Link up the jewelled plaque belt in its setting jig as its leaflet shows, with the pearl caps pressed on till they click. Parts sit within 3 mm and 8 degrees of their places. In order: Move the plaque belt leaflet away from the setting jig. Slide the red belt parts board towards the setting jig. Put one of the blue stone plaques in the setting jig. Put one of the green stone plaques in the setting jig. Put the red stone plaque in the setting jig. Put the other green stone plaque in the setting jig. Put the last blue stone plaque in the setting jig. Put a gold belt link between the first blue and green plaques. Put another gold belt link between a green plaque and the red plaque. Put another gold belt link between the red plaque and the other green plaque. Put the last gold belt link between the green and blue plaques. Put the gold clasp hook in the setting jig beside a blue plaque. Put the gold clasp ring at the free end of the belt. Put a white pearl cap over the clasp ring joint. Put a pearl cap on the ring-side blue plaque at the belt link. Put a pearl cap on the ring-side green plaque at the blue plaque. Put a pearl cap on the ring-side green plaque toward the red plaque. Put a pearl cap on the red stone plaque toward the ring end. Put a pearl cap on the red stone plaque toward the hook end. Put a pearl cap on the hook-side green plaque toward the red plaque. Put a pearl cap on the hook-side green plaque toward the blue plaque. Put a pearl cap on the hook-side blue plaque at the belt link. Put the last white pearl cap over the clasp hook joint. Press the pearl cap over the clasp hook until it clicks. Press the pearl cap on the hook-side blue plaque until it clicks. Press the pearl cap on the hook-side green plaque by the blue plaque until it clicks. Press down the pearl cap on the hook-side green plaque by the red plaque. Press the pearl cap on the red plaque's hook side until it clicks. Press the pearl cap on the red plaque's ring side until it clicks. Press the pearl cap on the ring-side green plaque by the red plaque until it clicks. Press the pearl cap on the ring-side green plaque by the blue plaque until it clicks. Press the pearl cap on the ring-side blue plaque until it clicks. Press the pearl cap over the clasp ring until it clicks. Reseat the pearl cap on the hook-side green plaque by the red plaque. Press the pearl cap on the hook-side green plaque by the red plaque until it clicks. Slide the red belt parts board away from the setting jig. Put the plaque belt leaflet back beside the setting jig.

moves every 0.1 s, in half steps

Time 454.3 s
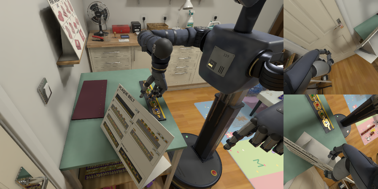C538 R507606378446574461560567543040t515519625i524574626m506575625r490541566l479539560e507567458 L568578302500600500593500537000t533422594i528390622m505460564r490462559l478463555e663562294

hold
hold
hold
R494516493t500504500i500497500m500496500
R487534489t500505500m500498500l500500499
